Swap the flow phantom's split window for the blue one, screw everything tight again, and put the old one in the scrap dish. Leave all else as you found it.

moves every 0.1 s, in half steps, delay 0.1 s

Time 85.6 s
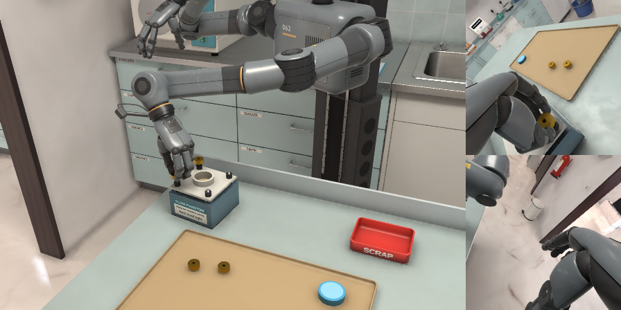C529 R448597586500600500422500438096t517487622i529606623m506607625r482607621e459600677 L462646493500600500433500574019t516471623i525435624m506435625r486457557e536591516

L505466493500534500500e527466464
L522468466500556500500t501490497i500504499m500507497e563466434
L542484433502572501500t501489497i500505499e599470414
L558496407502586501500t501487497i500506499m500508497
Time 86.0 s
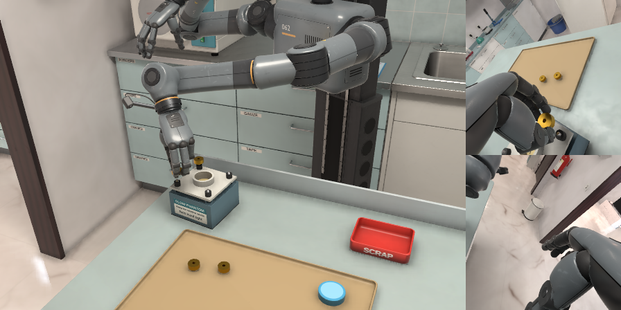C529 R447597587500600500422500438096t517487622i529606623m506607625r482607621e459600677 L465641488500600500460500592019t516471623i525435624m506435625r486457557e543585508

L565500395502596501500
L566502393502600501500
L565508397499598502500e642484462
L551540415499580502500
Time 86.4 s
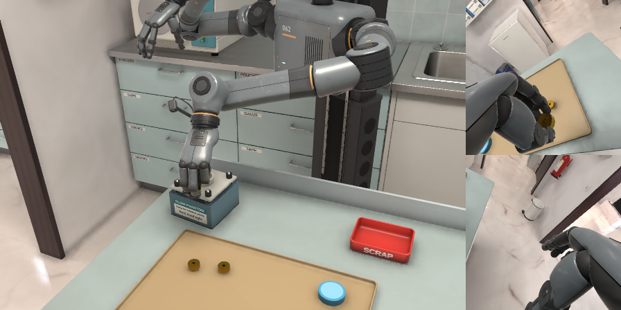C529 R448597586500600500422500438096t517487622i529606623m506607625r482607621e459600677 L479641466501600501529499596019t516470623i525435625m506436625r486457557e573581491

L537578439501556503500
L523598459501536503500
L514596471499524502500
L509584482500516500500
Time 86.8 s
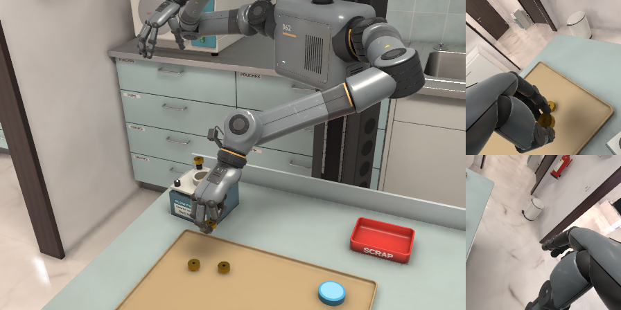C529 R448597586500600500422500438096t517487622i529606623m506607625r482607621e459600677 L486657454500600500564500577019t516470623i525435625m506436625r486457557e588585488

L506568490500508500500e495530502
L502550494499504502500e493522502
L500536500t502489497i500505499e493514502
L500520500t502492498i500503499m500506498
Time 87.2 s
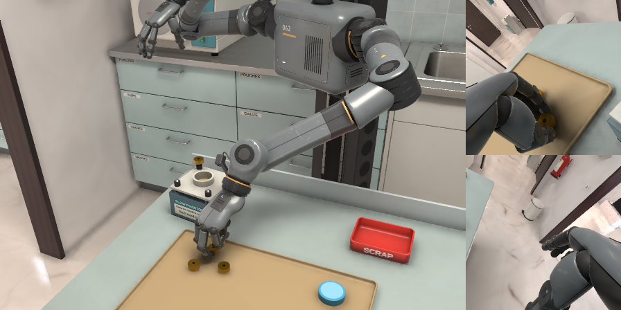C529 R448597586500600500422500438096t517487622i529606623m506607625r482607621e459600677 L487672452500600500569500573019t516471623i525436625m506436625r486457557e587592489

Lt502491498i500503499
Lt502489497i500504499m500506498
Lt502487496m500507497
L498502499500500500500i500505498
hold
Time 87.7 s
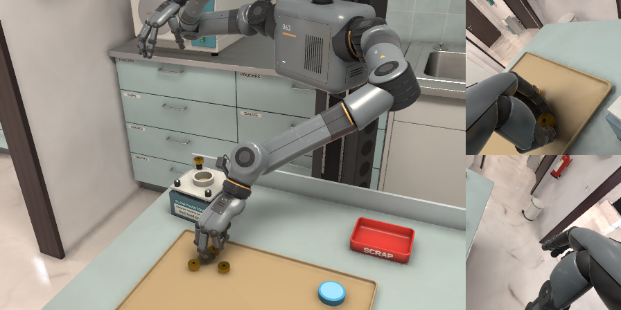C529 R448596587500600500422500438096t517487622i529606623m506607625r482607621e459600677 L487672452500600499569501573018t516471623i525435624m506436625r486457557e587592489

Li500505499
hold
hold
L500500500
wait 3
L500500500
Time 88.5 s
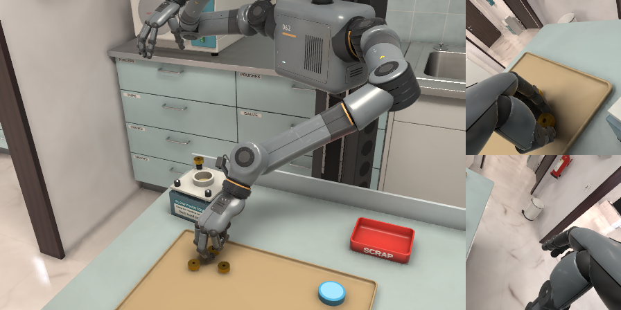C529 R448597586500600500422500438096t517487622i529606623m506607625r482607621e459600677 L487672452500600499569501573018t517470623i525435625m506436625r486457557e587592489

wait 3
Lt501488497m500507498
L502504501500498500500t500494499i500503499m500503499
L502508501502496501500t500501500i500499500m500500499
Lm500499500
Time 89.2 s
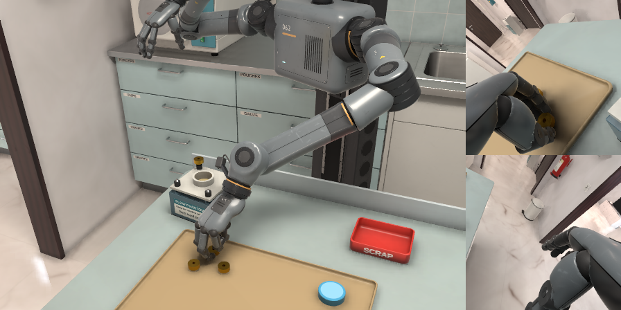C529 R448596587500600500422500438096t517487622i529606623m506607625r482607621e459600677 L487672452500600499568501573019t516471623i525435624m506435625r486457557e587592489

L502504501501502498500t500502500i500498500m500498500
L502484501t500502500i500498500m500498500
L501460503500504500500t500503500i500496500m500497500
L497426507500510500500t500509500i501492500m500491500r500502504
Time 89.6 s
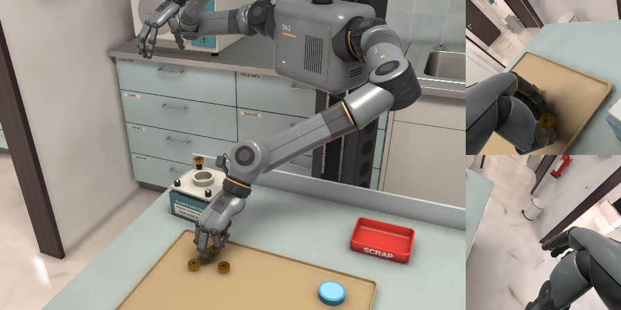C529 R448597586500600500422500438096t517487622i529606623m506607625r482607621e459600677 L487668452500600500569500572025t516474623i525432625m506433625r486457557e588590488

L497404518500520500500t500508500r500502506
L495388528500530500500m500494500r500502507
L493390538500542500500r500501505e526442504
L490422558501566498500r500501504e517452505
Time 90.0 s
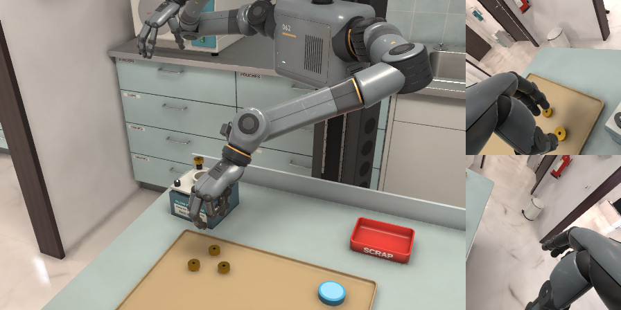C529 R448596586500600500422500438096t517487622i529606623m506607625r482607621e459600677 L486649456500600500580501560039t516481623i526425625m506425625r487459563e592582488

L486460578501588498500
L485486587500598500500r500500502
L484496590502600501500
L480500593503602499500
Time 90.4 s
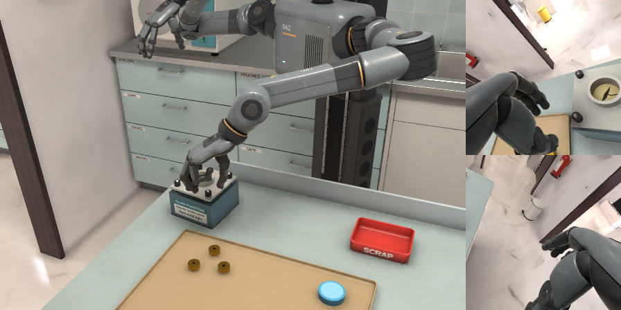C529 R448596586500600500422500438096t517487622i529606623m506607625r482607621e459600677 L483641475500600499600500490040t516481623i526425625m506425625r487460566e593577489

L479500597503606499500
L480502600502610501500e421532505
L478500599502610501500e404526514
L480500593503602499500
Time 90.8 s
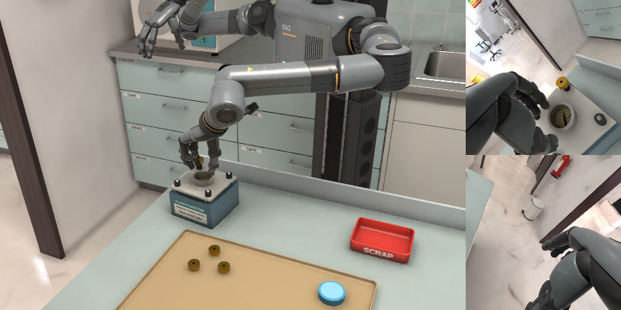C529 R448597586500600500422500438096t517487622i529606623m506607625r482607621e459600677 L479641493500600499570500428040t516482623i526425625m506425625r487460567e582582489

L482500583503590499500
L487504566501572498500
L490508548500552500500
L495508528500532500500
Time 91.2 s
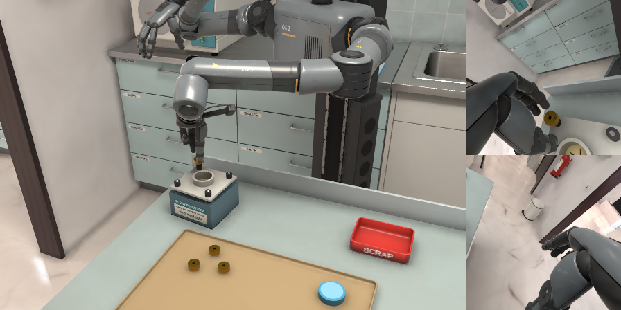C529 R447597587500600500422500438096t517487622i529606623m506607625r482607621e459600677 L475641510500600500516500401040t516482623i526425625m506425625r487460567e564586494

hold
hold
hold
hold
